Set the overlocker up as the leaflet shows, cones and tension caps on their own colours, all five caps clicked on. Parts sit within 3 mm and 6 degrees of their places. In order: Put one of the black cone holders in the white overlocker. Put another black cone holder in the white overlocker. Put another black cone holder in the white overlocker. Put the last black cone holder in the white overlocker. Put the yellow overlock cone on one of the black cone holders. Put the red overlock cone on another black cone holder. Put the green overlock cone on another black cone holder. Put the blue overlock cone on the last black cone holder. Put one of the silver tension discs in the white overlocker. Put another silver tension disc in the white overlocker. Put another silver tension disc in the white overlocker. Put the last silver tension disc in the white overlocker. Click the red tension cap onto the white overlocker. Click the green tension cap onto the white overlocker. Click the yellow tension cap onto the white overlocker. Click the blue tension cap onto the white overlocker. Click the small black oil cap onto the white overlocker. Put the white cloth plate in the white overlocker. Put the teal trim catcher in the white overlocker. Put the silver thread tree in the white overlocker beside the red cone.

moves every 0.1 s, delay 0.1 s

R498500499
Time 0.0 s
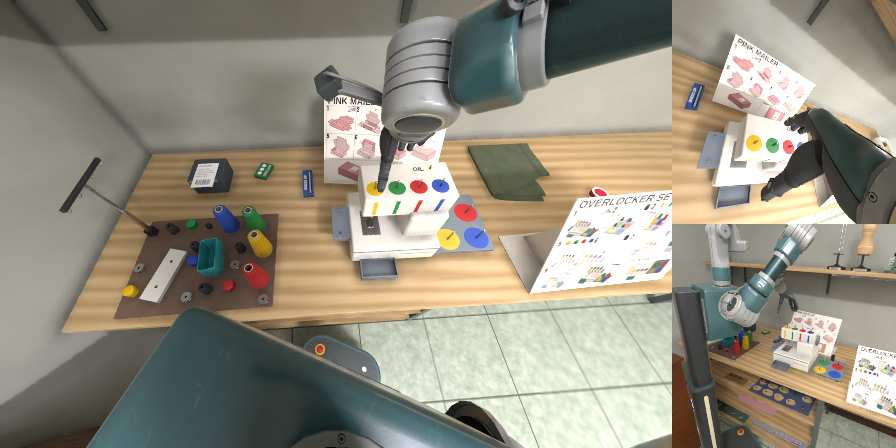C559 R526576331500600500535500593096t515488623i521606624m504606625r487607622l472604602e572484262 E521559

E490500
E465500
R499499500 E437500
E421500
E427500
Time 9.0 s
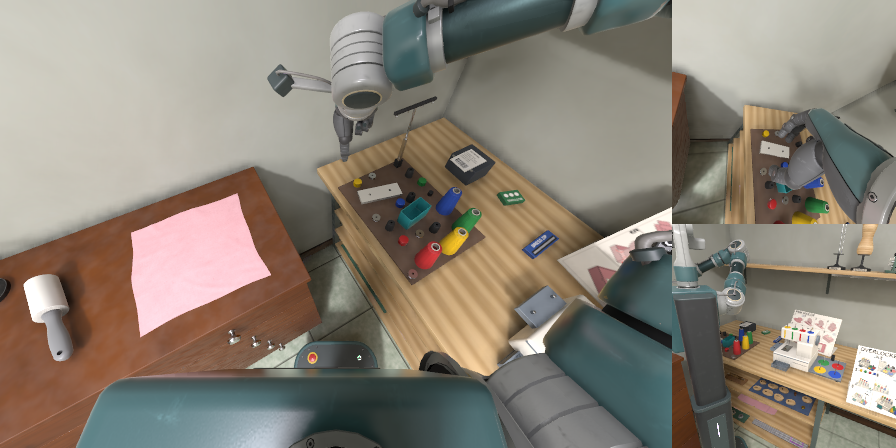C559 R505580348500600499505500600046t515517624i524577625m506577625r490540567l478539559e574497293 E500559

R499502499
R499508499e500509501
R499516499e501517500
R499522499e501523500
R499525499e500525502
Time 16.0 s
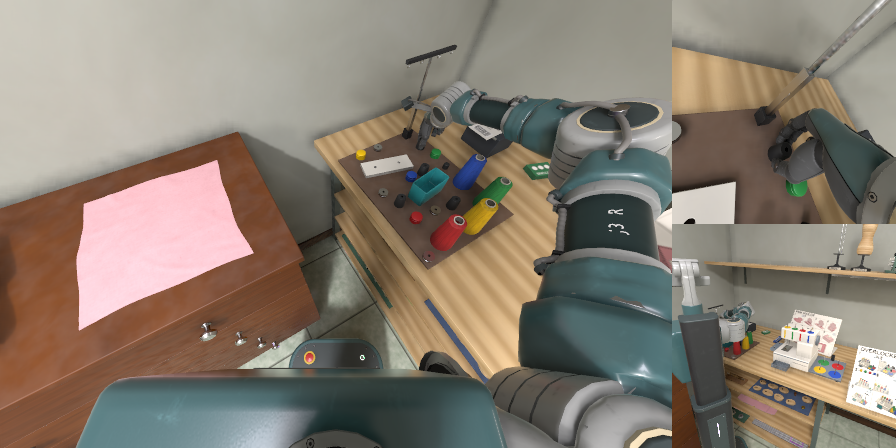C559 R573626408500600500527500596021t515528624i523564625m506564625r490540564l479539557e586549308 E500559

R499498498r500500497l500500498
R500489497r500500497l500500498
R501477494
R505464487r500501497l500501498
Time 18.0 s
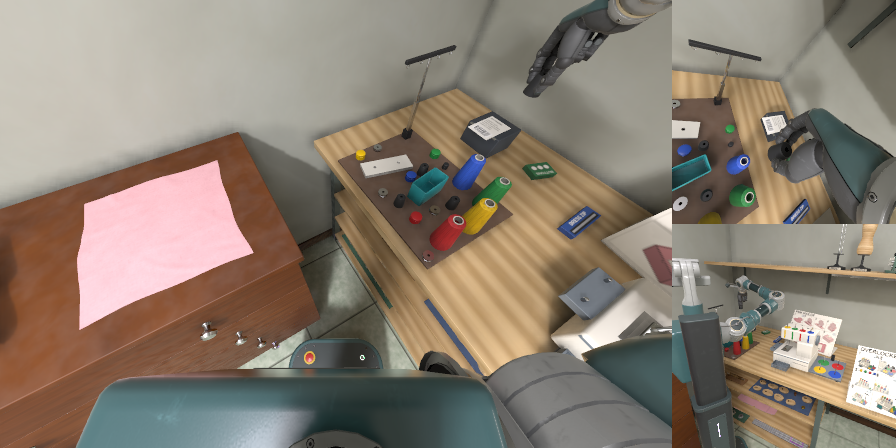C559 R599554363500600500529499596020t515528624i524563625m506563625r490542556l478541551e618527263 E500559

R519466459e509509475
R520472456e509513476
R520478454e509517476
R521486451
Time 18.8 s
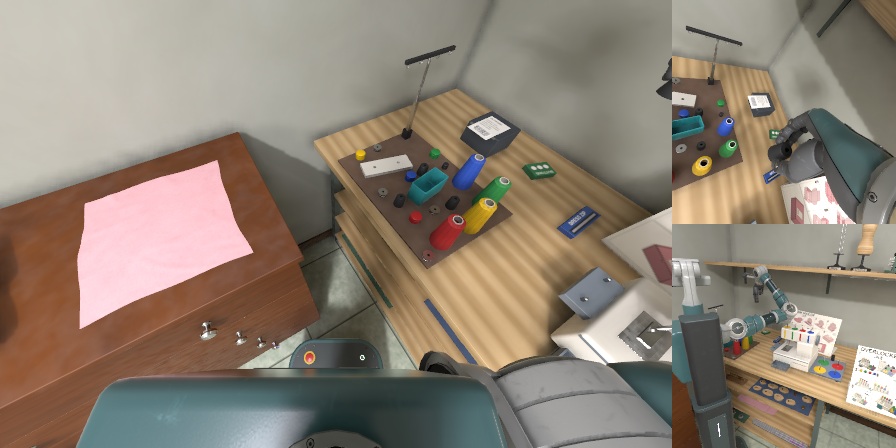C559 R616538327500600501530499595020t515528624i524563625m506563625r490543556l478541551e625542243 E500559

R511520469499502499500
R508518475499502499500e499525482
R506515480500502500500e498518482
R504511485
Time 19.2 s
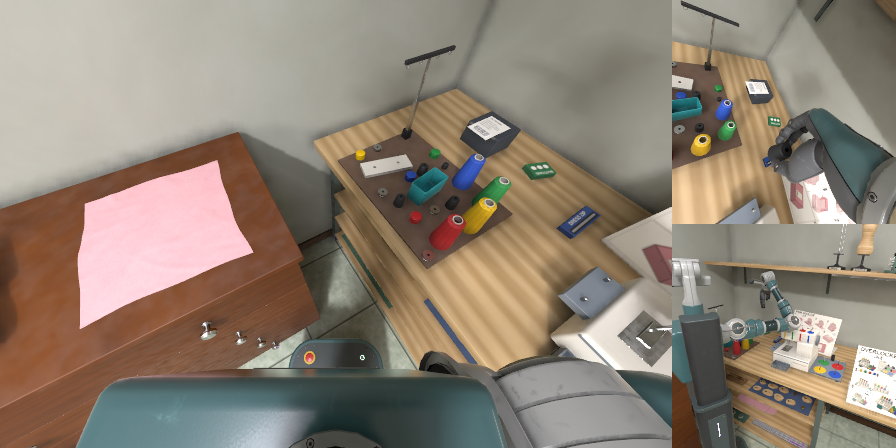C559 R621545315500600500532500595020t515528624i524563625m506563625r490543556l478541551e626556235 E500559

R503508489500501500500
R501504494
hold
hold
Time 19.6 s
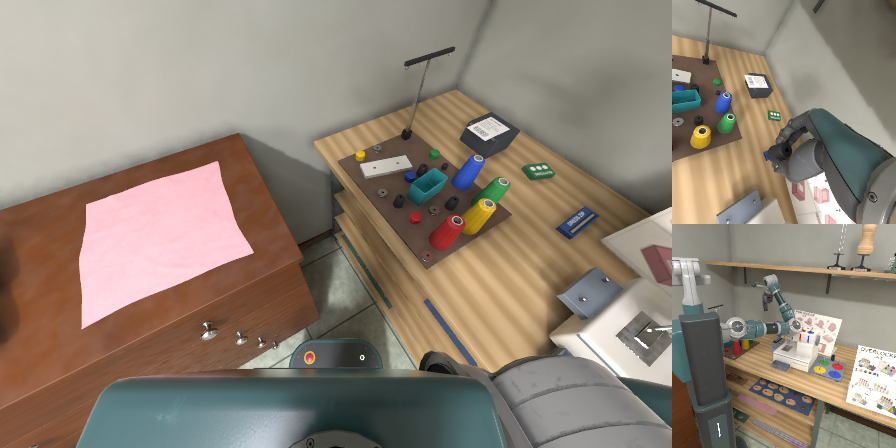C559 R623550309500600500534499594020t515528624i524563625m506563625r490543556l478541551e625561231 E500559

hold
B499500496
B498498484
B495497467
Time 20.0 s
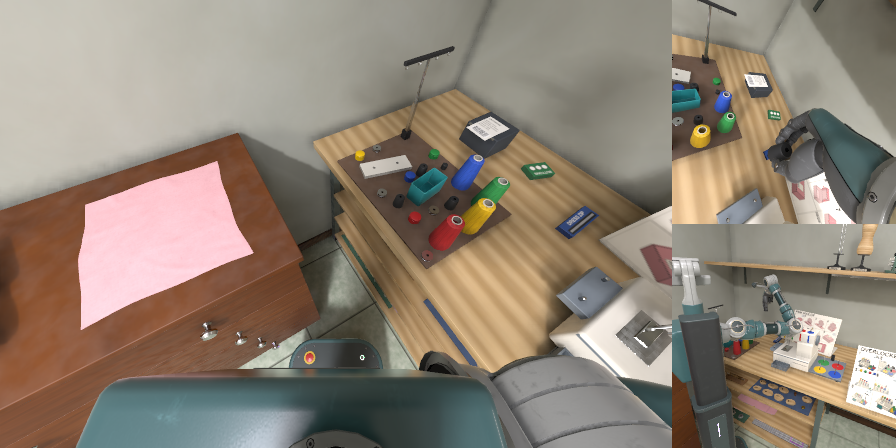C559 R623550309500600500534500594020t515528624i524563625m506563625r490543556l478541551e625561231 E500559

B493495451
B490494439
B489493432
B488493429
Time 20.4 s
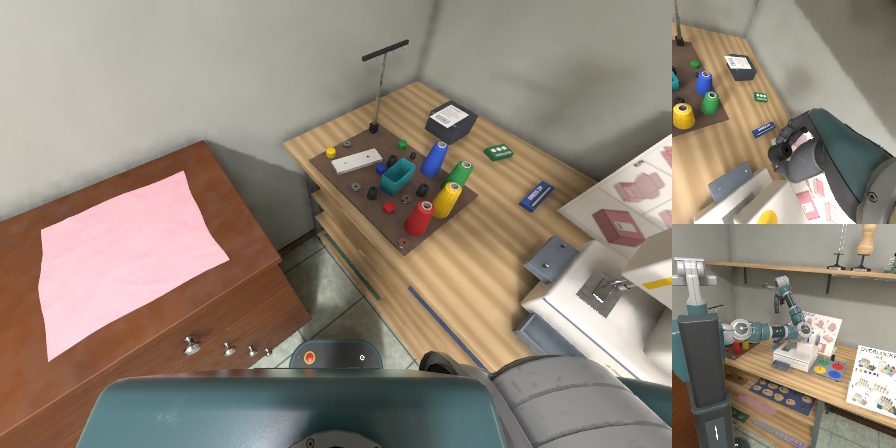C559 R623550309500600500534500594020t515528624i524563625m506563625r490543556l478541551e625561230 E500559

B489494432
B491494438
B493495450
R498499500 B495496464
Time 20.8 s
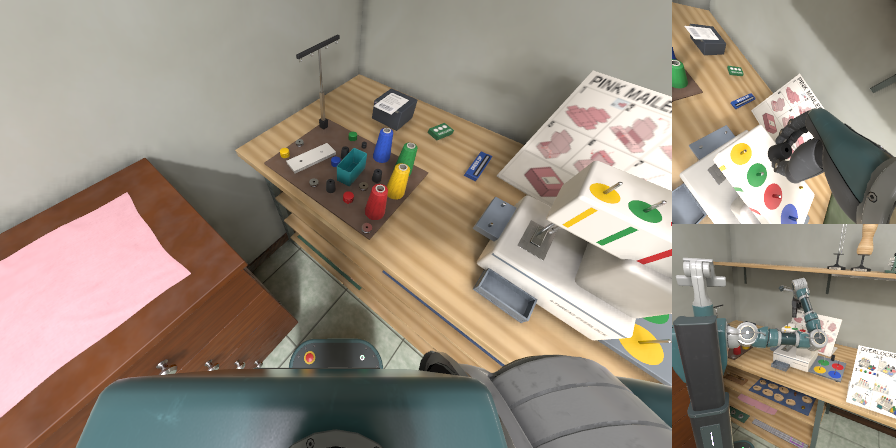C559 R623550309500600500534500594020t515528624i524563625m506563625r490543556l478541551e624561234 E500559

B497499482
B500501490
B503503484
B506504467
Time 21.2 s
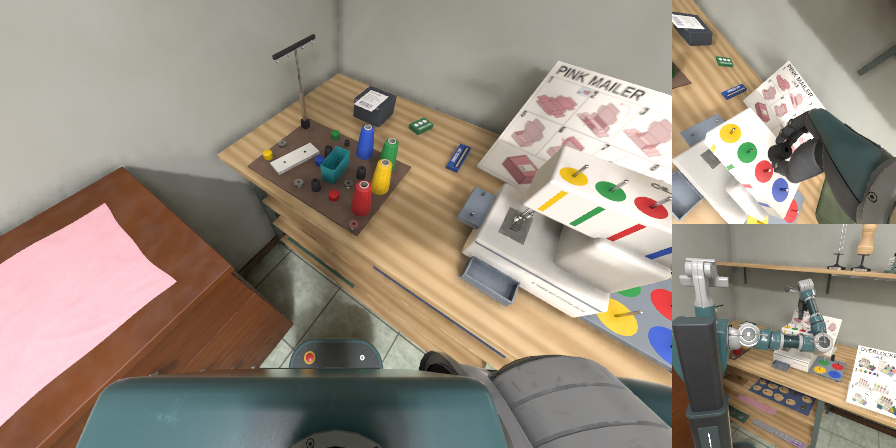C559 R623550309500600500534500594020t515528624i524563625m506563625r490543556l478541551e625561232 E500559

B508506450
B510507437
B511509430
B512509428
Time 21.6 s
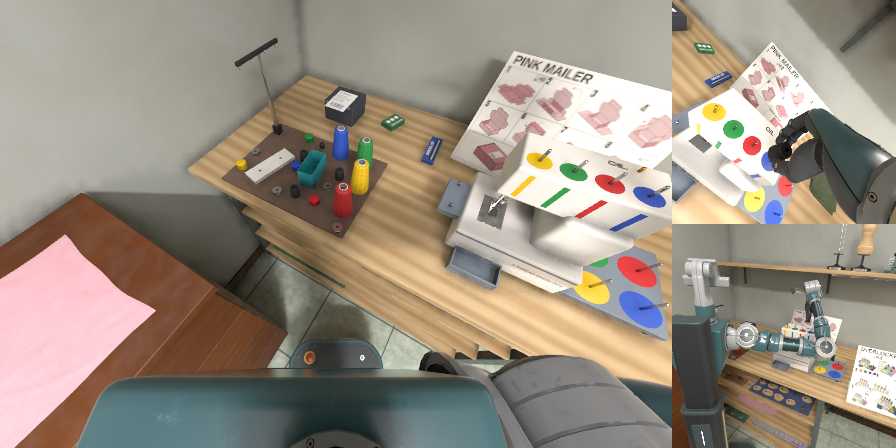C559 R623550309500600500534500594020t515528624i524563625m506563625r490543556l478541551e625561234 E500559

B512509432
B510507439
B508506451
B505504466
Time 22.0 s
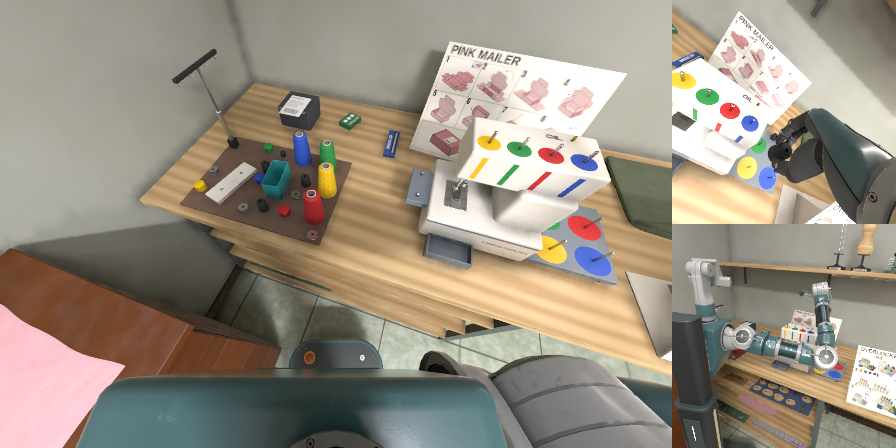C559 R623550309500600500534500594020t515528624i524563625m506563625r490543556l478541551e625561233 E500559

B503502483
hold
hold
hold
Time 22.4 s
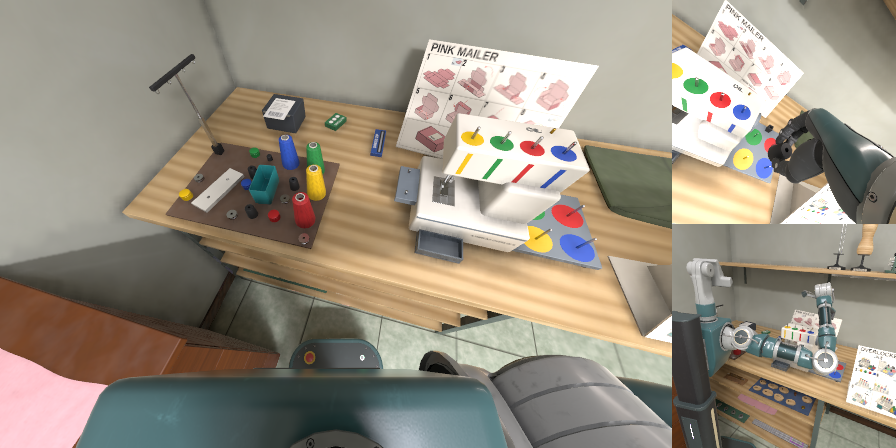C559 R623550309500600500534500594020t515528624i524563625m506563625r490543556l478541551e625561231 E500559

hold
R505508499
R512519500
R520532501
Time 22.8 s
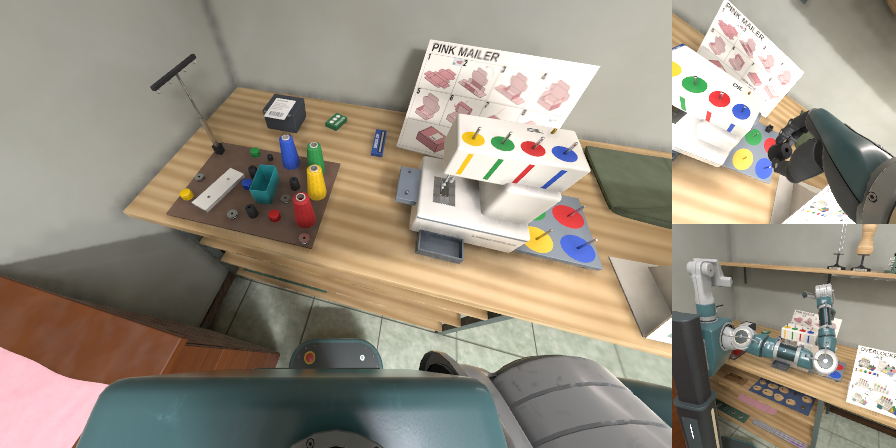C559 R625552309500600500534500594020t515528624i524563625m506563625r490543556l478541551e625562230 E500559

R525539503
R527545504e493523484
R527547504e492523484
R528547504e492520485
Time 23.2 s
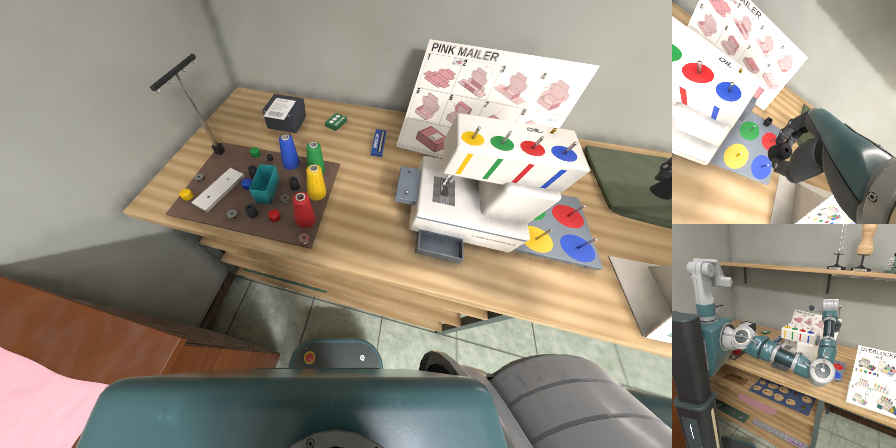C559 R635569311500600500534500594020t515528624i524563625m506563625r490543556l478541551e623569224 E500559

R528547503e493514487
R526546503e494512489
R523543502e495510492
R518539502e496509494
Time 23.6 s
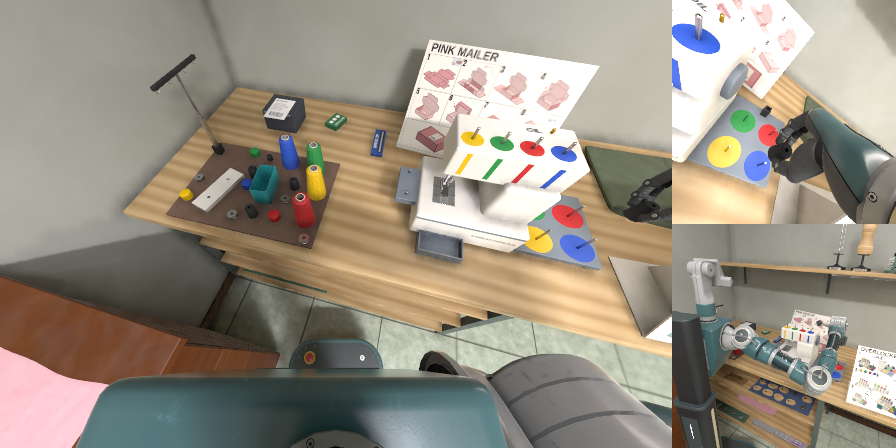C559 R646587312500600500534500594020t515528624i524563625m506563625r490543556l478541551e620576219 E500559

R513535502e497506496
R509530502e497505497
R506524501500501500500e497506498
R502518501
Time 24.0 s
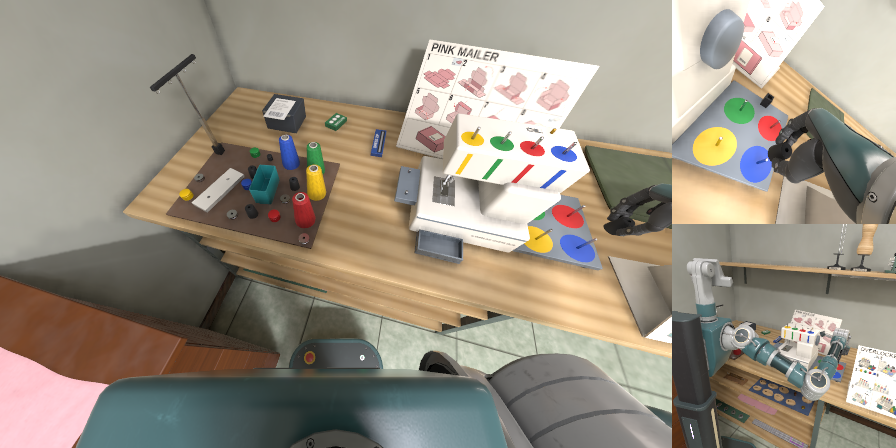C559 R652602313500600500534500594020t515528624i524563625m506563625r490543556l478541551e618579217 E500559

R500512500
R499506500
hold
hold
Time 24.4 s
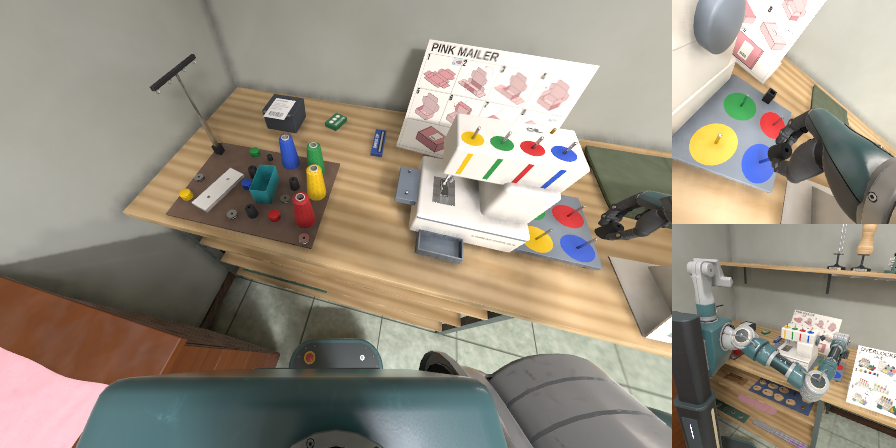C559 R653608314500600500534500594020t515528624i524563625m506563625r490543556l478541551e618580216 E500559

hold
hold
R499499499
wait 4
R498499501
hold
hold
hold
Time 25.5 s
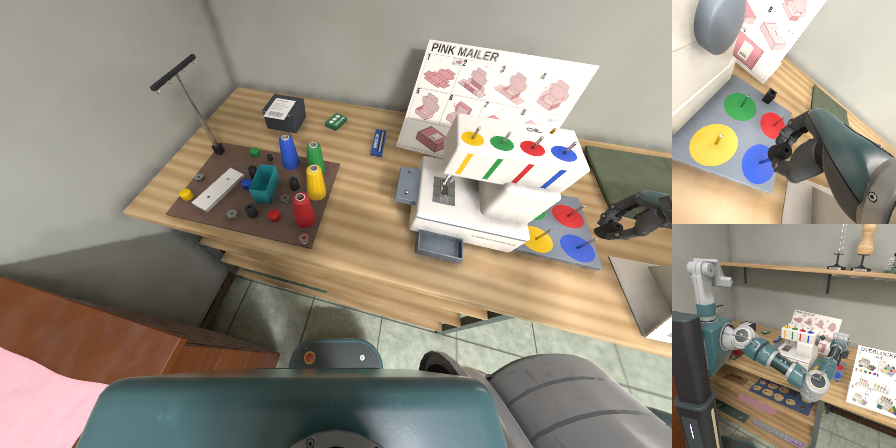C559 R653608314500600500534500594020t515528624i524563625m506563625r490543556l478541551e618580216 E500559

R500504497
R500508495
R499510495
R499507498
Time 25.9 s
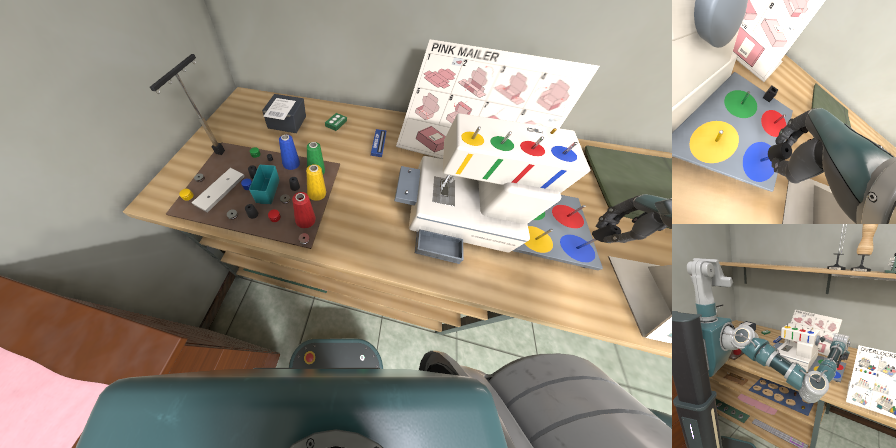C559 R653611313500600500534500594020t515528624i524563625m506563625r490543556l478541551e617580215 E500559

R499507500
R499507500
R499505499
hold
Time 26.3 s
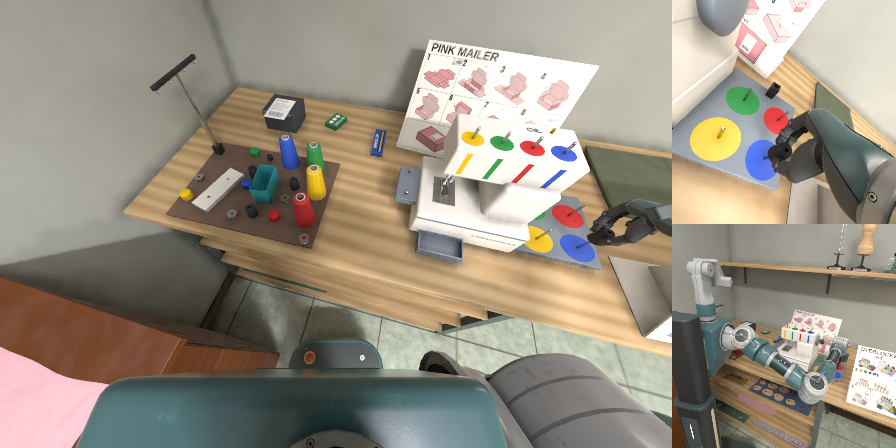C559 R653613313500600500534500594020t515528624i524563625m506563625r490543556l478541551e617581214 E500559

hold
hold
R499506500
R499512500e498505500
R499517500e497507500
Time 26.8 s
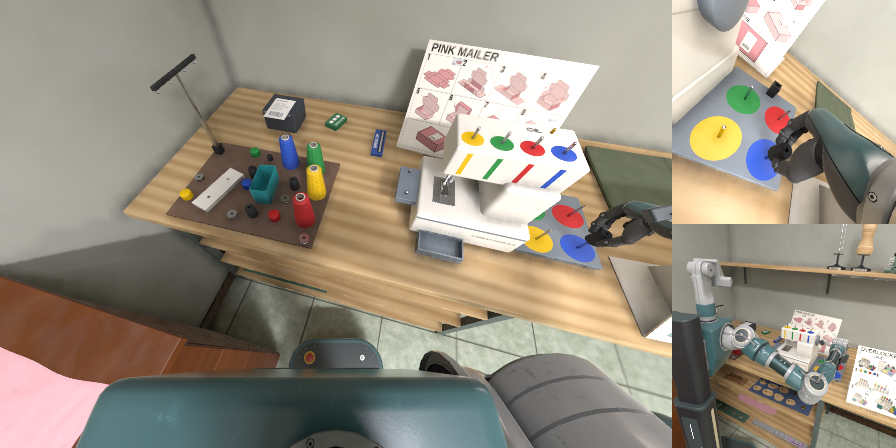C559 R653616313500600500534500594020t515528624i524563625m506563625r490543556l478541551e617581214 E500559

R499517500e497506499
R499516500e498504499
R499513500
R499508500
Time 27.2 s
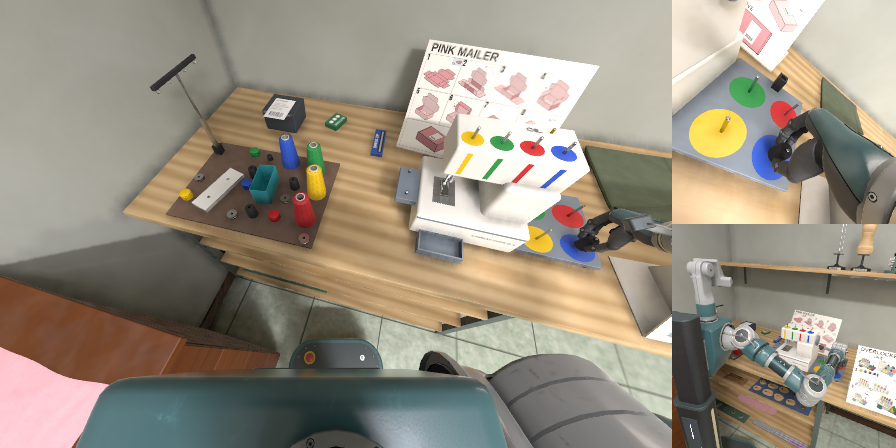C559 R653622313500600500534500594020t515528624i524563625m506563625r490543556l478541551e616584214 E500559

R499505500
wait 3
R499501500t500506498i499497499m501497499
R499502500t500501500i500500501m500499500
R499501499t500499500i500501500m500501500
R498498499t500499500i500502500m499502500
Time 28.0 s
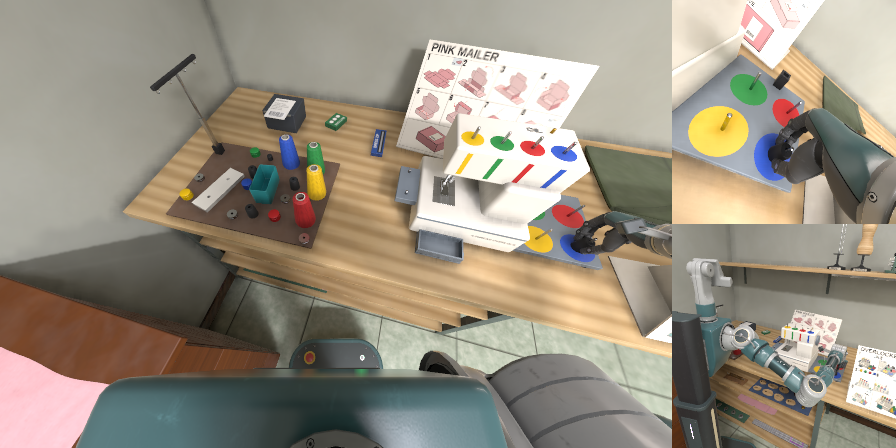C559 R653625313500600500534500594021t515527624i523563625m506563625r490543556l478541551e616584214 E500559

R497488499500499500500t500499500i500502499m500503500
R495476499500497499500t500498500i500503500m500503500e502496501
R488463499500492499500t500493500i500509500m500509500r500499504l500499502e503495502
R481454499500487500500t500491500i500512500m500512500l501498505e504493503
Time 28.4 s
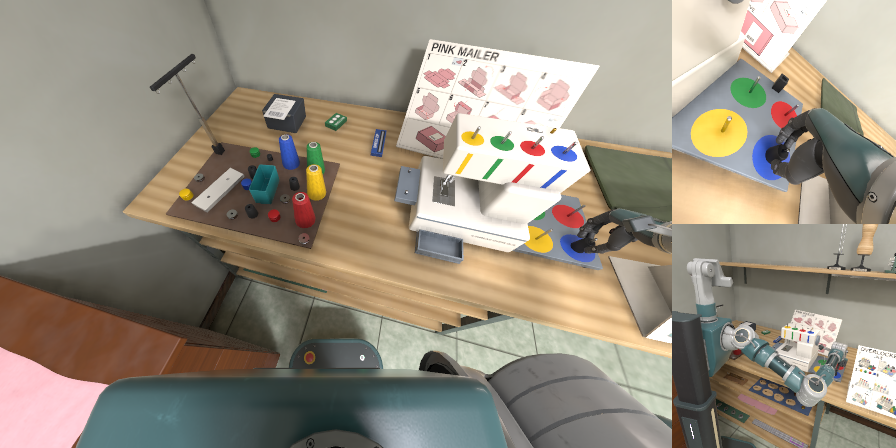C559 R652620312500600500533500594026t515525624i524565625m505566625r490543556l478541551e616583213 E500559

R477450498500484500500m501509500r500498507l500499504e505490505
R475449497500482500500m501505500e506489507
R473450496500481500500r500501503l500500502e507489509
R472450496499481500500r500500502e508488512
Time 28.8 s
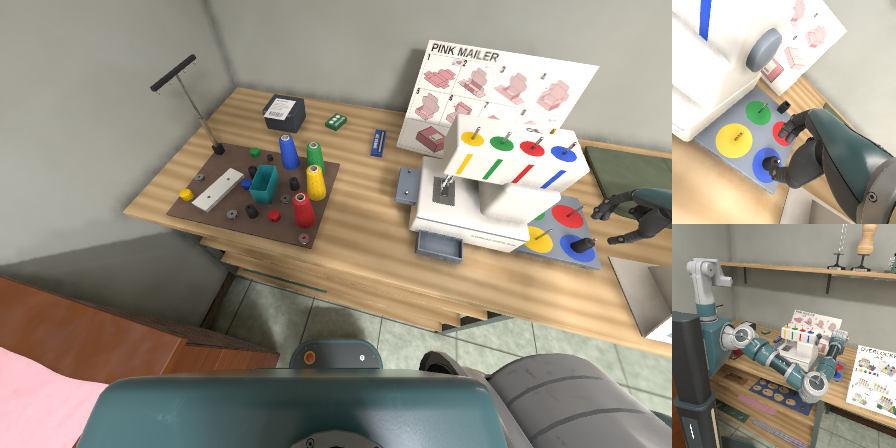C559 R644601312501600500512499599045t515517624i524577625m506577625r490541563l478540556e617580215 E500559

R469451495499481500500r500500502e507488512
R466454494500482500500l500500502e507486513
R461460491500482501500e505490510
R456467490499482501500r500499501e504493509
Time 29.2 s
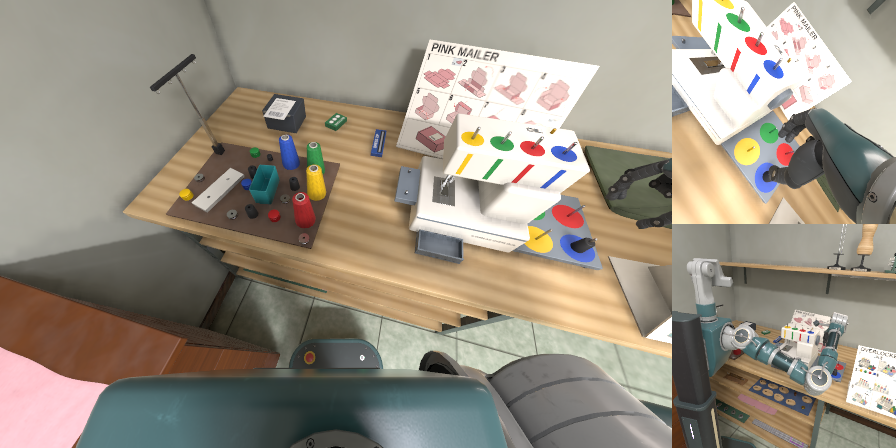C559 R632581310501600501485500599047t515516624i524577625m506578625r490541565l478540557e620575219 E500559

R450478493500483500500l501500501e503494507
R445489496500484500500e502496504
R443498500499485501500l501499501e502497504
R443503504499486501500e502496507
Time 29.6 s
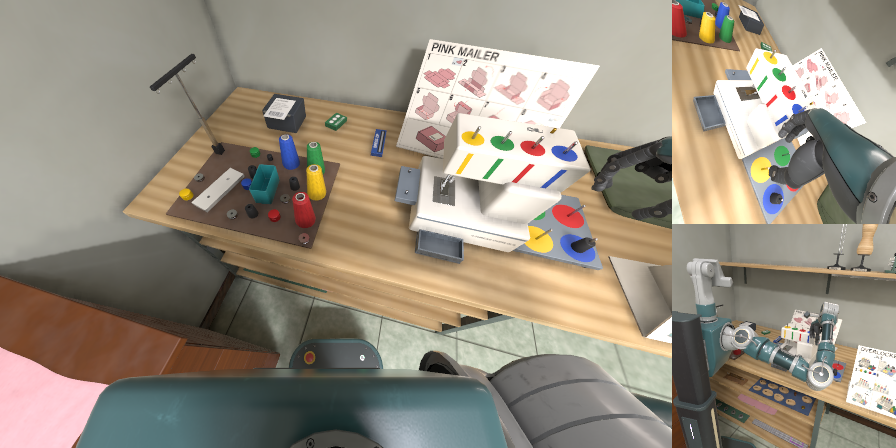C559 R612570307501600501461500592047t515516624i524577625m506578625r490540566l479540559e622572222 E500559

R443506508500487501500
R443507509500487501500
R444509510500487501500
R444509512500488501500
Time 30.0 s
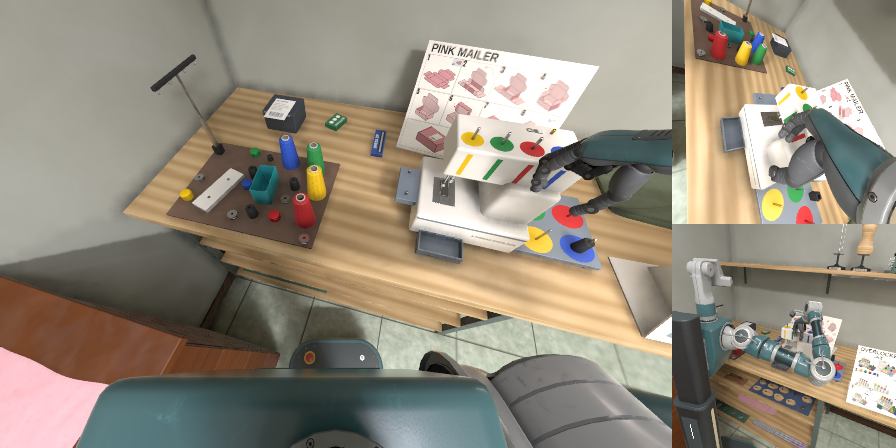C559 R592572309501600500445500584047t515516624i524577625m506578625r490540566l479539560e623568226 E500559

R444509512500488500500
R444510512501488500500
R444510513501489501500
R444510513500490501500
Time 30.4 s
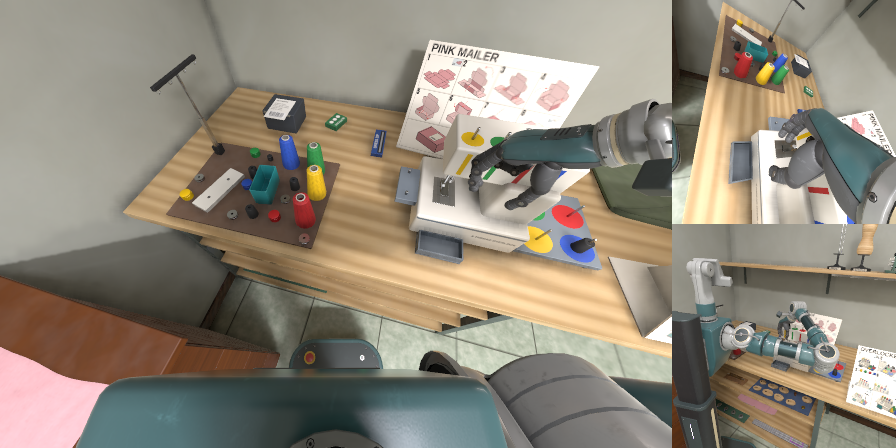C559 R569576313501600500431501573047t515516624i524577625m506578625r490540566l479539560e626556235 E500559

R444510513500490501500
R444510513501491501500e490459543
R444509513501492501500
R444508512501493501500
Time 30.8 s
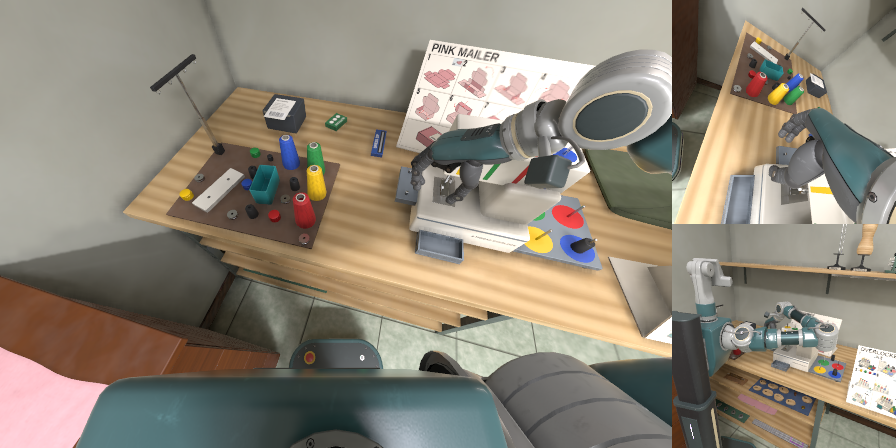C559 R543581319501600500420501560047t515516624i524577625m506578625r490540566l479539560e624539252 E500559

R443509512500494501500
R444509512500495501500e467468551
R443509511501497501500e463471549
R443509510e458475547
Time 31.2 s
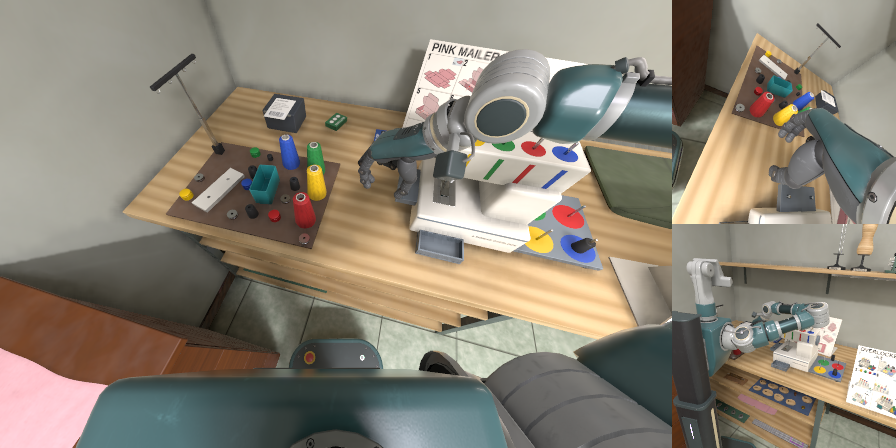C559 R521584324501600500415501552047t515516624i524577625m506578625r490540566l479539560e612523274 E500559

R443510509e455481545
R443510509501500501500e452485542
R444512509500499501500e450490539
R445514509500498501500e449496536
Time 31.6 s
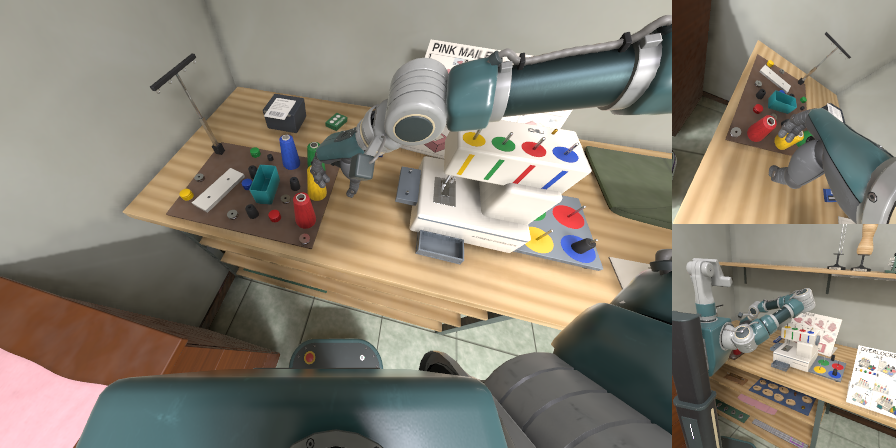C559 R498588328501600500414501551047t515516624i524577625m506578625r490540566l479539560e593514293 E500559

R445517510501495501500e450504534
R446519510501492501500e452512531
R448521511501489501500e453520529
R449522511501487501500e456525526
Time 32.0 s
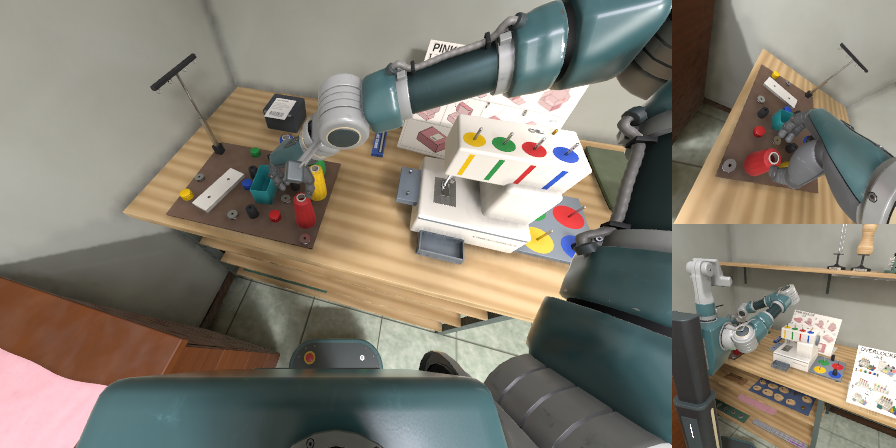C559 R476595332501600500411501545047t515516624i524577625m506578625r490540566l479539560e572514307 E500559

R452523511500486501500e458532524
R455524510500485501500
R461522509501486501500
R466520508501488500500
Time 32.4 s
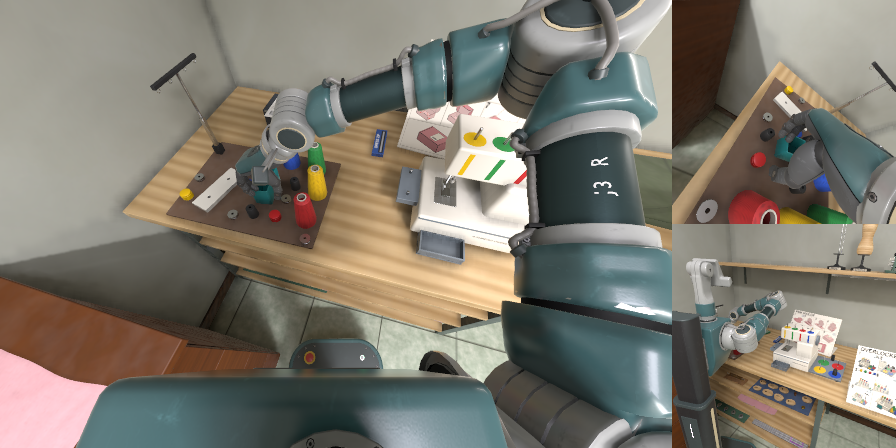C559 R458604335500600500404500529047t515516624i524577625m506578625r490540566l479539560e555526316 E500559

R473518507501490500500
R479517505500492501500
R487514502500495501500
R494511500501497500500
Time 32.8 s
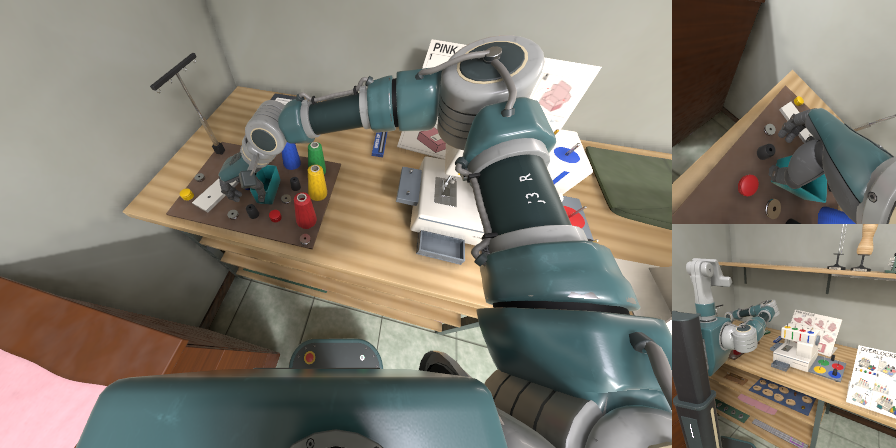C559 R444613339500600500401500511047t515516624i524577625m506578625r490540566l479539560e545540320 E500559

R498507500501499500500
hold
hold
hold
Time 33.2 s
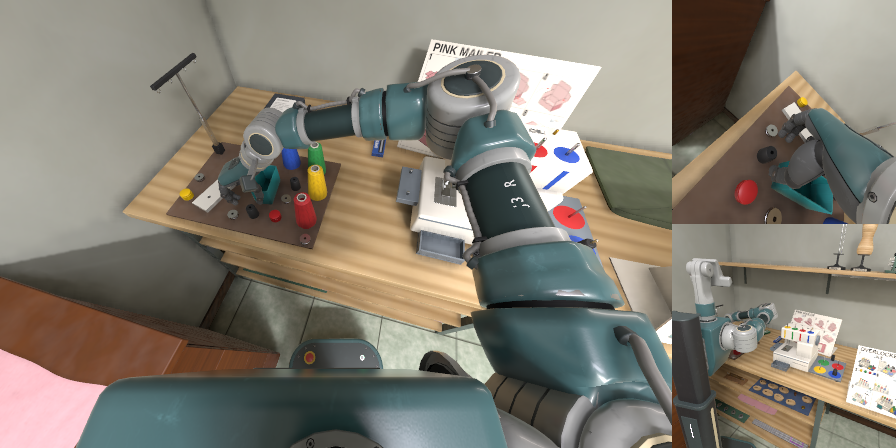C559 R443616340500600501400500508047t515516624i524577625m506578625r490540566l479539560e543543320 E500559

hold
hold
R500500498
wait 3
R497507498t500505500i500496500m500495500e496501500
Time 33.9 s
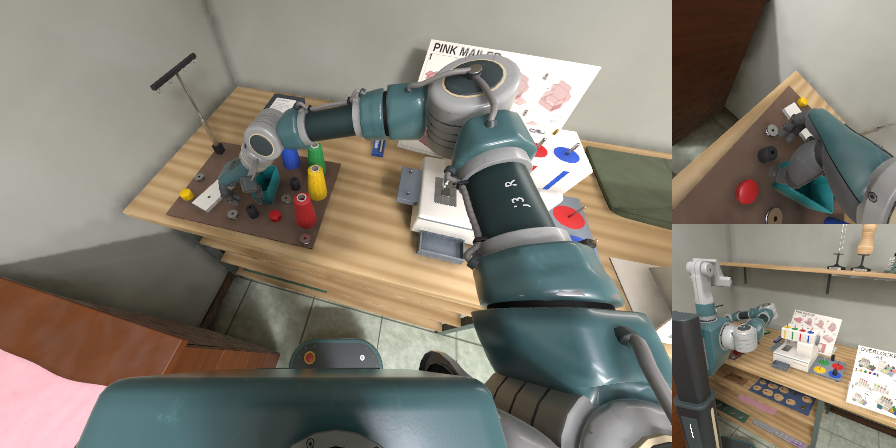C559 R443616339500600501400500509047t515516624i524577625m506578625r490540566l479539560e543543320 E500559

R496515496499500499500
R496521496t500505500i500496500m500495500
R498523498t500505500i500496500m500495500
R499518499t500504500i500496500m500495500
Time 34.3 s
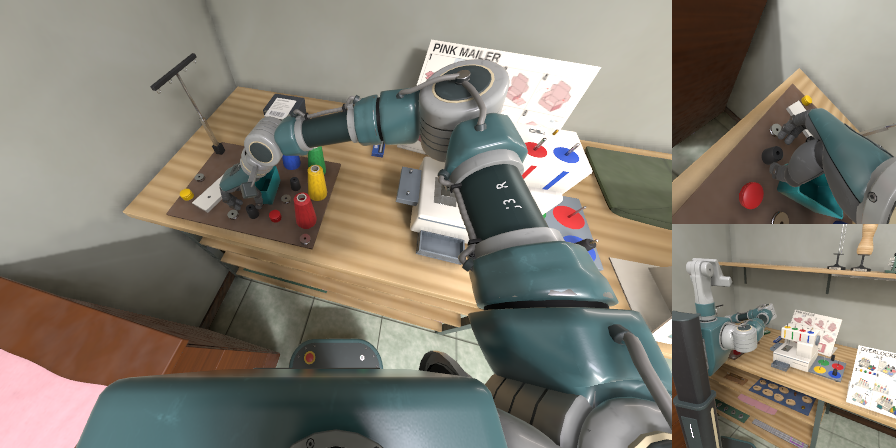C559 R442622339501600500400501509038t515521625i524573625m506573625r490540566l479539560e541546321 E500559

R500512499t500504500i500496500m500495500
Rt500505500i500496500m500495500
Rt500505500i500496500m500495500
R499500499t500505500i500496500m500495500
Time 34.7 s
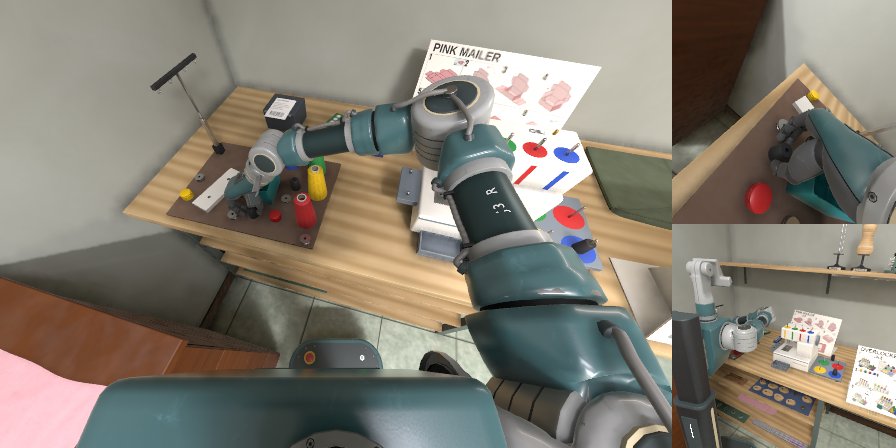C559 R442627339501600500400501509027t515526625i524569625m506567625r490540566l479539560e540549321 E500559

Rt500500499i500496501m500499500
Ri500496500
Ri500495500m500500499
Rt500501500i500499499m500498499
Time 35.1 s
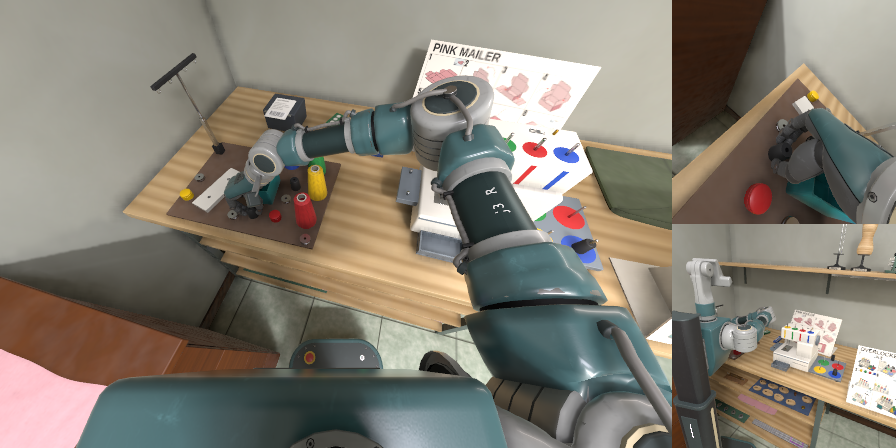C559 R442627339501600500400501509024t515526624i524564626m506565626r490540566l479539560e540549321 E500559

Rt501507499i500498499m500496499r500500499l500500499
Rt501512497i499496498m500494498r500500497l500500497
Rt501514497i499494499m500494498l501500497
Rr500500497
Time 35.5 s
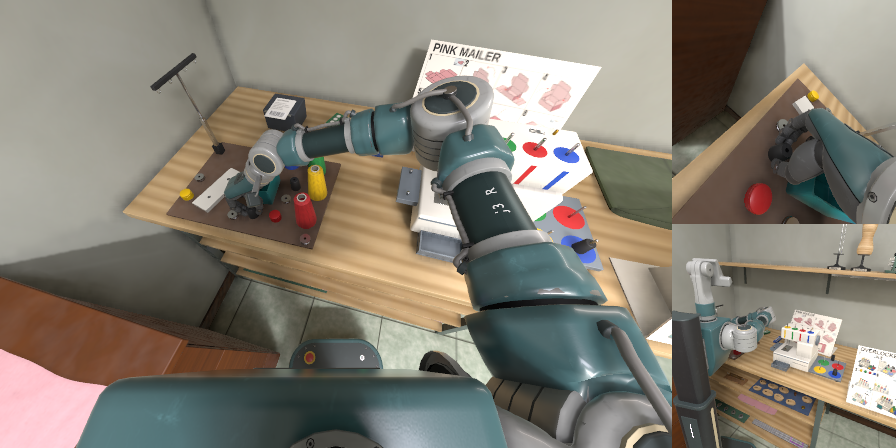C559 R442627339501600500400501509022t515527624i524563625m506564625r490540566l479539559e540549321 E500559

Rr500500497l501501497
R500498499t500508498i499495498m499495498
R501489499r500500497l500500498
R504477498500502500500t501508498r500500497l500500498e507482499
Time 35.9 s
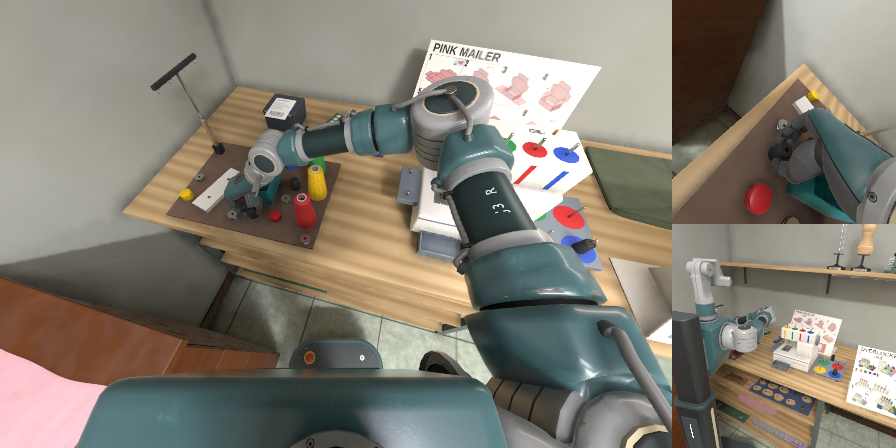C559 R442627339501600500400501509021t515528624i524563626m506564625r490540561l479540555e540549321 E500559

R513465496500506500500t501509498i499496499l500500498e516466497
R524459494501510500500
R533458492500514500500t501510498r500501498l500501498
R538460491500516500500t501511498i500495499
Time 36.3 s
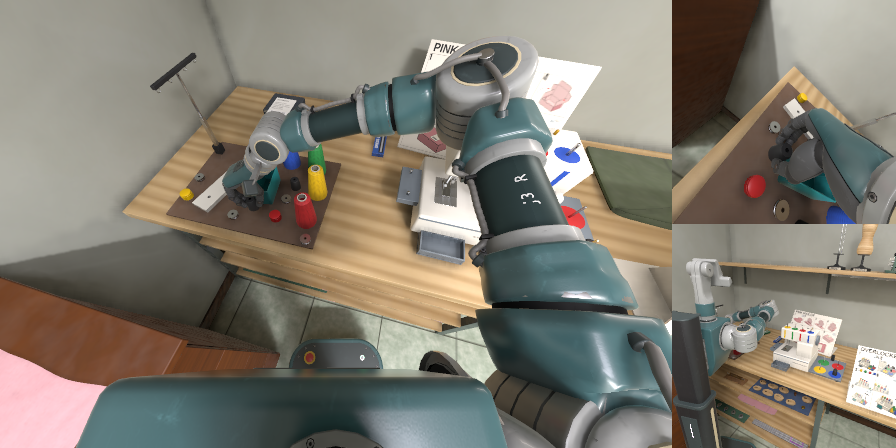C559 R447614338500600500401500516021t515527624i523563625m506563625r491540558l479540553e546536319 E500559

R542464491500517500500t501512497i500494498m500495498e535454480
R544467490500517499500t501513497m500494498r499501499l500501499e536459477
R547473490499517499500i499494498r499502499e539468475
R550479491499518500500e542476473
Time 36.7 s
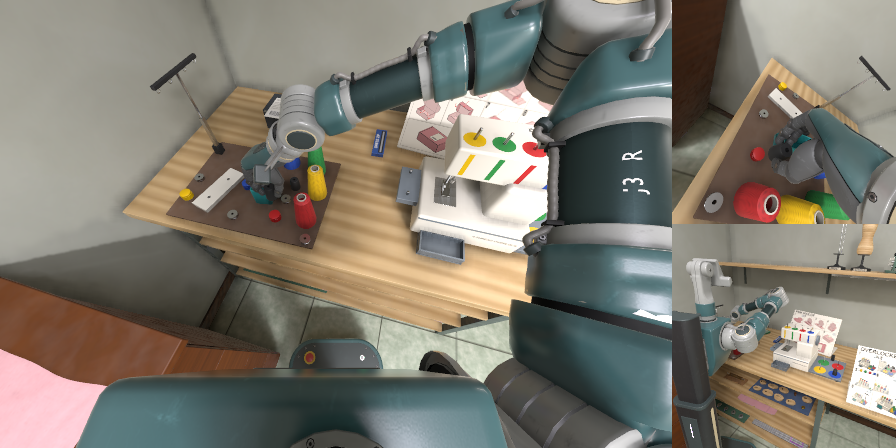C559 R464599334500600501408500539020t515528624i524563625m506563625r490541557l479541551e561517311 E500559

R552485492500517500500e544484472
R553489491500515499500e545491471
R554493491499514499500e546498470
R554494491499513499500e548504467
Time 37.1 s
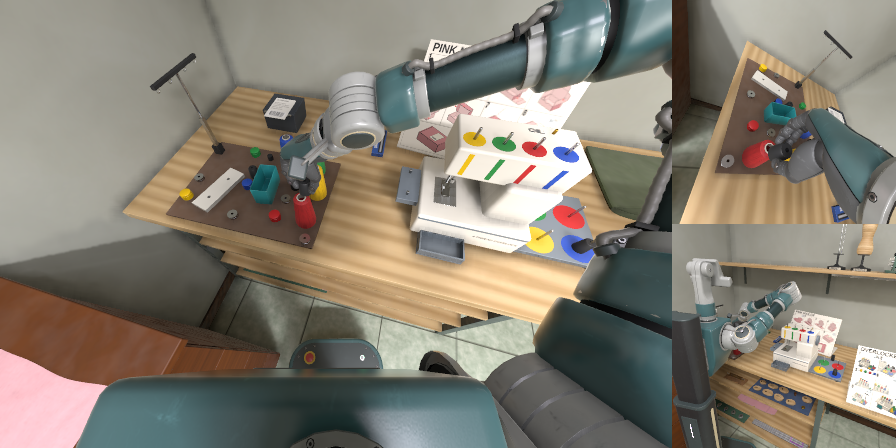C559 R486592331500600500420499560020t515528624i524563625m506563625r490542556l478541551e579509300 E500559

R554493490500511499500e553517465
R554492490500509499500
R553490490500507499500e551528456
R553488489500506499500e546533452
